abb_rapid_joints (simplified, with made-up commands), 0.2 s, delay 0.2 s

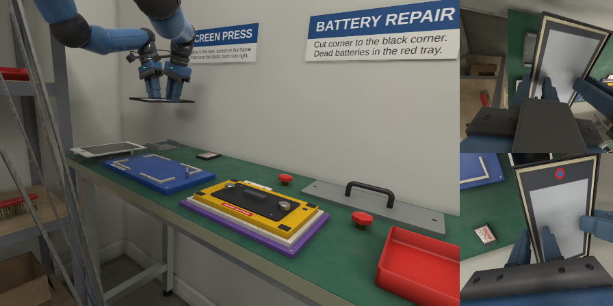R joints -35 39 56 12 -85 39, 558 169 202, 2 26 -96, 8 96 26, 25. L joints 14 26 78 15 -108 -14, 568 281 204, -2 -27 -96, -8 -96 27, 25. Torso joints 829. Base. Camera -109 -552 244, 81 54 -24, 57 -82 6
T_ROB_R: MoveAbsJ [-34.5,38.6,55.6,12.0,-84.5,39.2], v10, fine, tool0;
T_ROB_R: g_MoveTo 24.9;
T_ROB_L: MoveAbsJ [14.1,25.6,78.0,15.3,-108.0,-14.4], v10, fine, tool0;
T_ROB_L: g_MoveTo 24.9;
Set_torso [828.8];
Set_base [0.0,0.0,0.0];

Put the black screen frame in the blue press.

T_ROB_R: MoveAbsJ [-36.0,25.5,74.4,9.2,-86.8,55.6], v400, fine, tool0;
T_ROB_R: g_MoveTo 23.5;
T_ROB_L: MoveAbsJ [9.7,22.6,78.8,15.4,-108.8,-24.3], v200, fine, tool0;
T_ROB_L: g_MoveTo 23.5;
